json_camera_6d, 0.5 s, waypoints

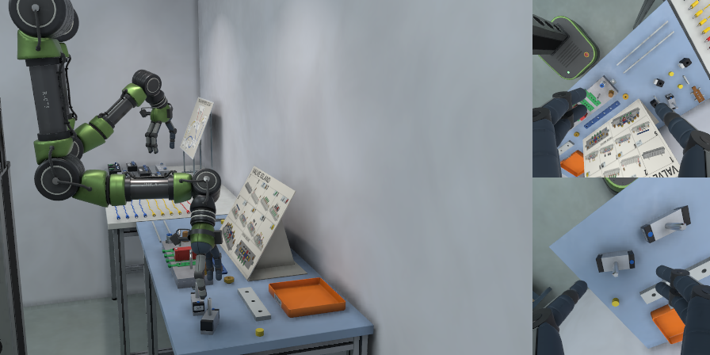R -140 257 1394, 9 97 22, 17 -23 96, 87, tips 0 -52 145, 12 52 147, -12 52 147. L -360 -108 1993, 0 98 21, 47 -18 86, 87, tips 0 53 146, 12 -51 147, -12 -51 147. Base. Camera 1453, 0 -98 -21
{"right": {"position": [-0.140, 0.257, 1.394], "rotation": [-0.981, 0.050, 0.185, 0.169, -0.230, 0.958], "gripper": 0.087, "thumb": [0.000, -0.052, 0.145], "index": [0.012, 0.052, 0.147], "middle": [-0.012, 0.052, 0.147]}, "left": {"position": [-0.360, -0.108, 1.993], "rotation": [-0.883, -0.097, 0.459, 0.469, -0.183, 0.864], "gripper": 0.087, "thumb": [0.000, 0.053, 0.146], "index": [0.012, -0.051, 0.147], "middle": [-0.012, -0.051, 0.147]}, "base": [0.000, 0.000, 0.000]}

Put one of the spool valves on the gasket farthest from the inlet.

{"right": {"position": [-0.138, 0.340, 1.403], "rotation": [-0.990, -0.029, 0.140, 0.143, -0.208, 0.968], "gripper": 0.088, "thumb": [0.000, -0.053, 0.145], "index": [0.012, 0.052, 0.147], "middle": [-0.012, 0.052, 0.147]}, "left": {"position": [-0.361, -0.108, 1.993], "rotation": [-0.883, -0.097, 0.459, 0.469, -0.183, 0.864], "gripper": 0.087, "thumb": [0.000, 0.053, 0.146], "index": [0.012, -0.052, 0.146], "middle": [-0.012, -0.052, 0.147]}, "base": [0.000, 0.000, 0.000]}
